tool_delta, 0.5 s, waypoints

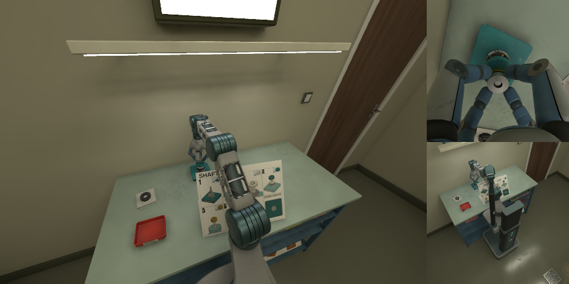R -87 595 696, 0 100 0, -5 0 -100, 34, tips 0 -26 158, 27 0 157, 0 27 158, -26 0 157. Base. Camera 728, 0 56 83, 100 0 0

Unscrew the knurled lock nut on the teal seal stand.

R500500500500500625510t500494500i504500500m500504500r494500500 B500500500
